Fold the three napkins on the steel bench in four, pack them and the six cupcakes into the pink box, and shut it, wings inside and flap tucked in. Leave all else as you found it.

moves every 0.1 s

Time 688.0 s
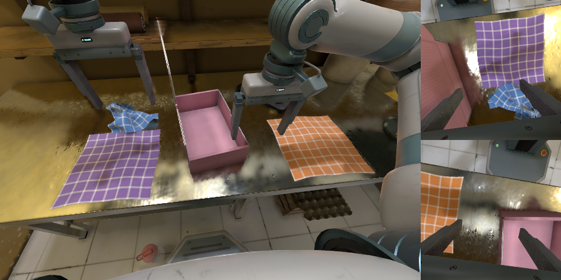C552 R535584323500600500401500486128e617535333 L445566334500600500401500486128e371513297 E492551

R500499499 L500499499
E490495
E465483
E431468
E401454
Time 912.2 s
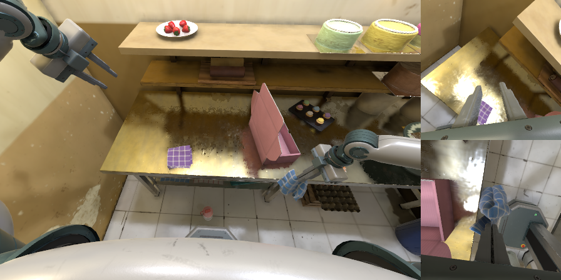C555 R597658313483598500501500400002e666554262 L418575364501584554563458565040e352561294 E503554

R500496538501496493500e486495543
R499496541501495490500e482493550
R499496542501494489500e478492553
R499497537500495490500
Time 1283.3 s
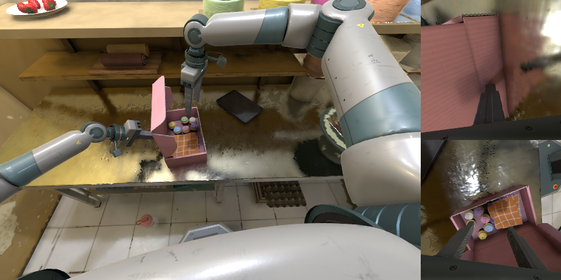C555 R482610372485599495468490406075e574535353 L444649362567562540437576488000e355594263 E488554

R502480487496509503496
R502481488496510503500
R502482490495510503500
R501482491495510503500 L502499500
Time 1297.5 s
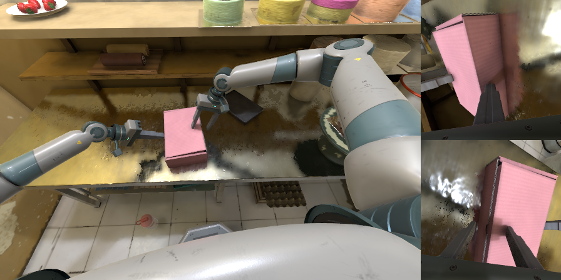C555 R489645371463593492409462482069e590554351 L445649362567562540437576488000e355594263 E488554

R501500499
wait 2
R501501499
R501503499
R501504499
R501505499
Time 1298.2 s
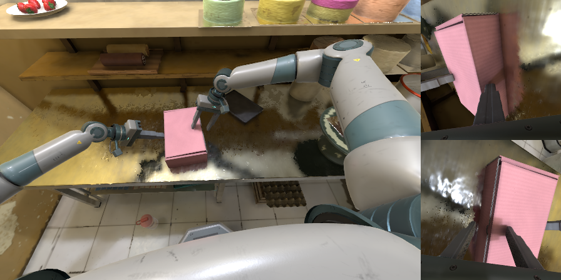C555 R489646371463593492409462482069e590554351 L445649362567562540437576488000e355594263 E488554

R501505499
R501504499
hold
R501501499
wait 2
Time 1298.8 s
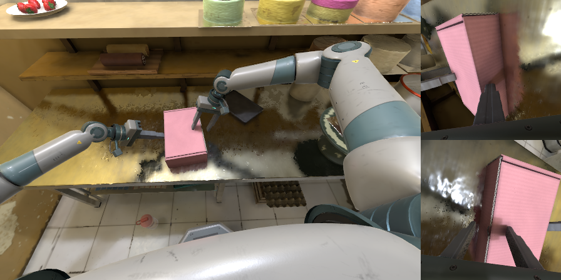C555 R489647371463593492409462482069e590555351 L445649362567562540437576488000e355594263 E488554

hold
R501500499
R501501499
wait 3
R501497499 L498497499
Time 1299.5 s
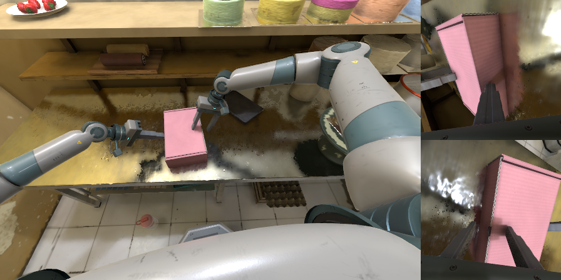C555 R489648371463593492409462482069e590555351 L445649362567562540437576488000e355594263 E488554

R501495499 L496495498
R501492499 L492492497
R501488499500500500504 L490491497
R502484499 L488490497
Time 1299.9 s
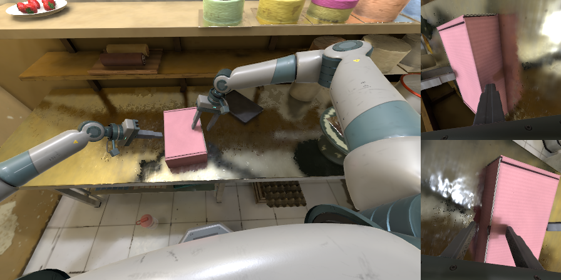C555 R489646371463593492409462482071e590554351 L442648361567562540437576488000e353593262 E488554

R504480500500500500505 L487490497
R507475500e505484499 L488490496
R509472501500500500504e508483498 L488490496
R509473501 L491492497
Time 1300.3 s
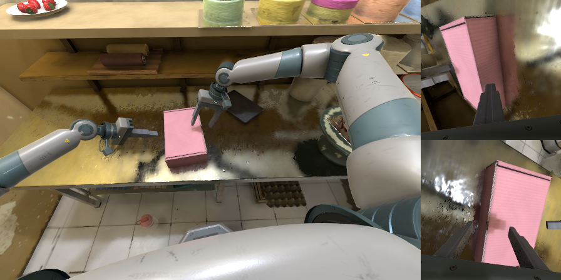C555 R491639372463593493409463482080e593550350 L438645360567562540437576488000e351591259 E488554

R508478500 L493494498
R505487500
R503493500 L498497499
L500498499
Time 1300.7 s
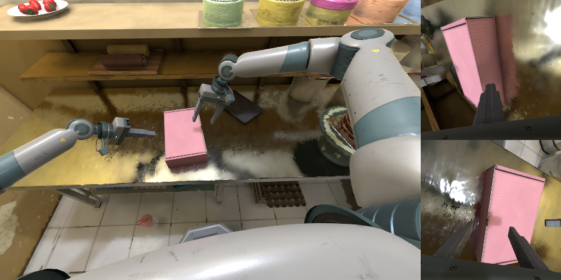C555 R493634372463593492409462482080e595548349 L436644360567562540437576488000e351590259 E488554

hold
hold
R504495496501500500506 L496495496499500501516
R508491494502501499512 L491490493499500503532
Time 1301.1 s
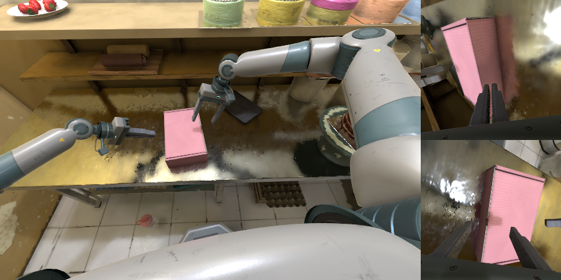C555 R493633372463593493409463482092e595547349 L435643360567563540436576487021e351590258 E488554

R513486492503501499500 L485484490499500505500
R517482490504501498506 L482480487499500507516
R520479488504501498500 L478476485499500508500
R522477488505501498506 L475474483498500509516
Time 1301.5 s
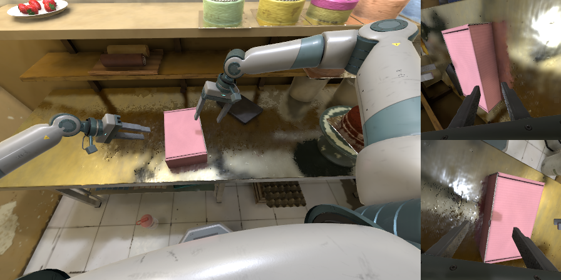C555 R499627369465594498408465481104e600543347 L428637356562568539431571486061e347584255 E488554

R523476486505501498500 L473473482498500509500
R524474486505502497506e521479488 L472472482498500509516
R524474485505502497500e518479488 L471471482498500509500
R524474486505502497506e519479487 L471471481498500510516
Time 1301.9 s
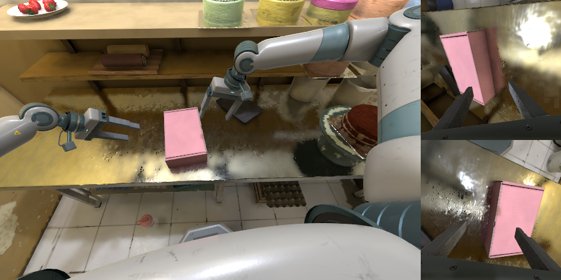C555 R506619364468595504407469481116e608536343 L419627350554575538424563485093e343575250 E488554

R523475486504501498500 L473472482498500509500
R522476488504501498506 L474473483498500509516
R520478489504501498500 L477476485498500508500
R518481490504501498506 L480479487499501507516
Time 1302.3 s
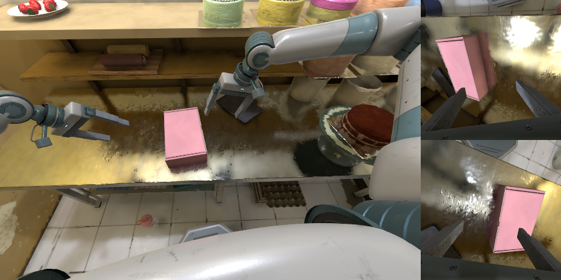C555 R514611361470595510406472481128e615530338 L410619344546581536418554483125e340568245 E488554

R514484491503501498500 L484483489499501506500
R511489493 L488487491
R507493496 L492492494499500503500
hold
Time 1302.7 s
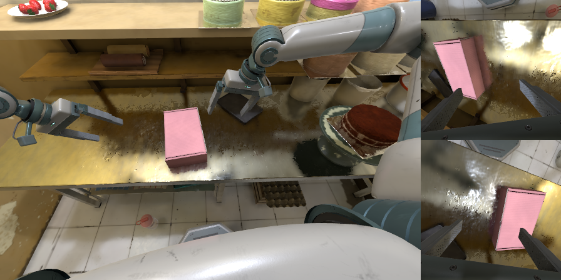C555 R517607359471595512405474481128e619528336 L405615342542584535415550483128e339565243 E488554

hold
hold
hold
R500499498
hold
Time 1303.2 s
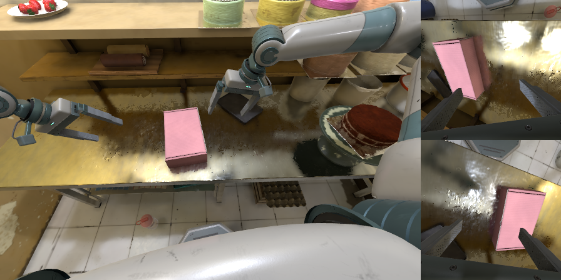C555 R517607359472595512405474481128e619528336 L405615342542584535415549483128e339565242 E488554

hold
hold
hold
hold
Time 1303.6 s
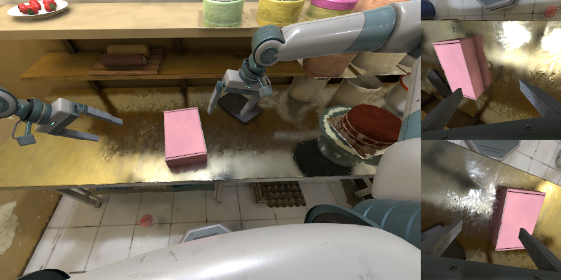C555 R517607359472595512405474481128e619528336 L405615342542584535415549483128e339565243 E488554

hold
hold
hold
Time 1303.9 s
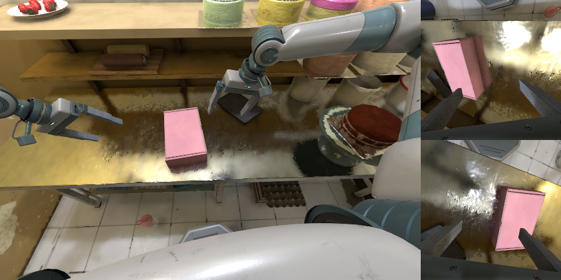C555 R517607359472595512405474481128e619528336 L405615342542584535415550483128e339565243 E488554

hold
hold
hold
hold
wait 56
done
